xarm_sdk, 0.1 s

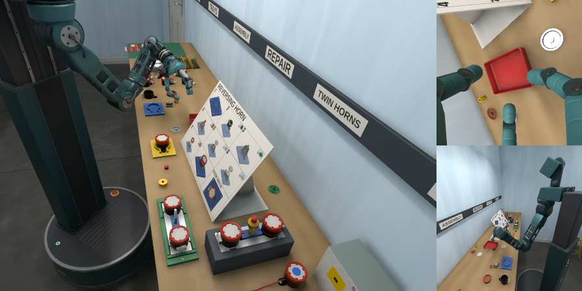R 320 331 149, 56 -9 -82, -77 30 -56, 61, tips 0 -46 153, 30 17 153, -30 18 153. Base. Camera 885 -568 685, -31 73 -60, 89 45 8
arm.set_servo_cartesian([319.7, 330.8, 148.9, -145.8, 5.7, -107.4])
arm.set_gripper_position(350)
arm.move_thumb(0.0, -46.3, 152.8)
arm.move_index(30.1, 17.4, 152.7)
arm.move_middle(-30.5, 17.6, 152.8)
base.move(0.0, 0.0, 0.0)

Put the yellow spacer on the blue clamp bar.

arm.set_servo_cartesian([342.6, 371.6, 151.3, -149.7, 6.0, -104.6])
arm.set_gripper_position(237)
arm.move_thumb(0.0, -33.7, 152.8)
arm.move_index(22.7, 13.2, 152.7)
arm.move_middle(-22.6, 13.4, 152.8)
